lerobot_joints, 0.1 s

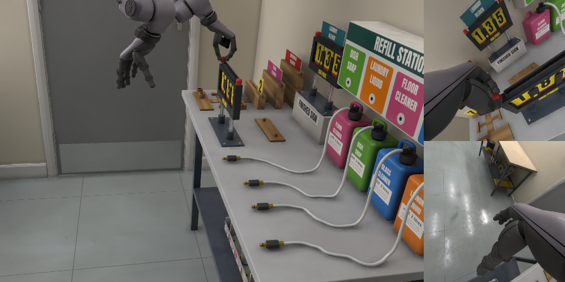R joints 52 -22 18 155 94 -15, 522 16 1025, 22 9 -97, -74 -63 -23, 96, tips 15 -12 123, 26 105 124, 5 106 125, -16 106 122, -40 102 103. L joints -27 5 114 -33 -84 87, 251 394 1016, 1 0 -100, -14 -99 0, 13, tips 15 -33 124, 22 -61 125, 5 -61 125, -12 -42 56, -28 -40 50. Torso joints 716. Base. Camera 1720 -200 1453, -83 32 -45, 33 94 6
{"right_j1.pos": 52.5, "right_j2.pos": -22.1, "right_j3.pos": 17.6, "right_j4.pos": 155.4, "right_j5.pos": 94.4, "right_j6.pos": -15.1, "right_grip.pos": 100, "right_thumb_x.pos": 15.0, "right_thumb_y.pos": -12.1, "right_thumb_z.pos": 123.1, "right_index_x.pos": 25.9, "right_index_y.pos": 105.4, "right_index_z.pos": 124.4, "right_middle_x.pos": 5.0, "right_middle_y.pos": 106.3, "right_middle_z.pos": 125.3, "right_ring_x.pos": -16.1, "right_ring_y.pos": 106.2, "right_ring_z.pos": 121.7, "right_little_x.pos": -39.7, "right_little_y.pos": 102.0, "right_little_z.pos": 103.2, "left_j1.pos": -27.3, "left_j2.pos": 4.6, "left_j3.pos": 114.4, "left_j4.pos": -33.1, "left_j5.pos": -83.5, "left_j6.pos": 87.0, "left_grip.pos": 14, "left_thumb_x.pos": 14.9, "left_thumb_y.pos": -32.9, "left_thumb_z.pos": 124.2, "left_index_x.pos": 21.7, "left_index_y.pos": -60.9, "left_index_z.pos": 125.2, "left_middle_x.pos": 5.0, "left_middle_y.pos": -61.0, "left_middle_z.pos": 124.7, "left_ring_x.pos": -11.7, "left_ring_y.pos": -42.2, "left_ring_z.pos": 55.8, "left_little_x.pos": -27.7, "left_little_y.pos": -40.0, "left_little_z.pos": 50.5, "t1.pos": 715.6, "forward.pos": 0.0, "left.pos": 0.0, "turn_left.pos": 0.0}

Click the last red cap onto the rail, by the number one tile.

{"right_j1.pos": 52.5, "right_j2.pos": -22.1, "right_j3.pos": 17.5, "right_j4.pos": 155.5, "right_j5.pos": 94.4, "right_j6.pos": -15.1, "right_grip.pos": 100, "right_thumb_x.pos": 15.0, "right_thumb_y.pos": -12.0, "right_thumb_z.pos": 123.1, "right_index_x.pos": 25.9, "right_index_y.pos": 105.4, "right_index_z.pos": 124.4, "right_middle_x.pos": 5.0, "right_middle_y.pos": 106.3, "right_middle_z.pos": 125.3, "right_ring_x.pos": -16.1, "right_ring_y.pos": 106.2, "right_ring_z.pos": 121.8, "right_little_x.pos": -39.7, "right_little_y.pos": 102.0, "right_little_z.pos": 103.2, "left_j1.pos": -27.3, "left_j2.pos": 4.6, "left_j3.pos": 113.8, "left_j4.pos": -33.2, "left_j5.pos": -83.1, "left_j6.pos": 87.3, "left_grip.pos": 1, "left_thumb_x.pos": 16.2, "left_thumb_y.pos": -46.8, "left_thumb_z.pos": 120.1, "left_index_x.pos": 20.7, "left_index_y.pos": -54.3, "left_index_z.pos": 123.0, "left_middle_x.pos": 5.0, "left_middle_y.pos": -54.4, "left_middle_z.pos": 122.1, "left_ring_x.pos": -11.6, "left_ring_y.pos": -42.2, "left_ring_z.pos": 55.8, "left_little_x.pos": -27.5, "left_little_y.pos": -40.1, "left_little_z.pos": 50.4, "t1.pos": 715.6, "forward.pos": -0.1, "left.pos": 0.0, "turn_left.pos": 0.0}
